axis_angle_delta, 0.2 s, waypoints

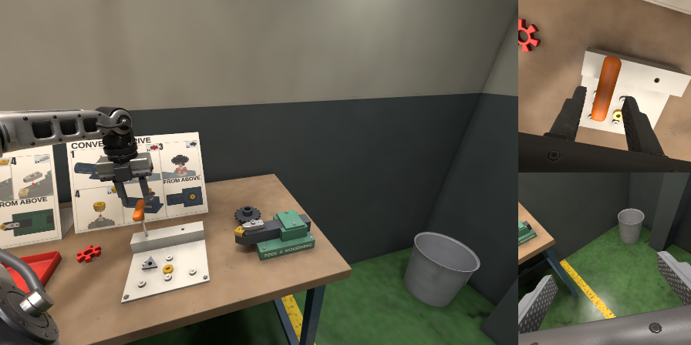R 165 -330 426, 85 23 -47, 32 -94 12, 110. L 320 612 171, 0 0 -100, 80 -59 0, 40. Base. Head 36 26. Camera 114 54 496, 72 53 -44, 59 -81 0

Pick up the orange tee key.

right position: -0.1 -0.1 0.0; rotation: 0.01 -0.07 -1.00 0.7
left position: 0.0 -0.1 -1.6; rotation: -0.05 -0.08 -1.00 1.0
base: 0.0 0.0 0.0
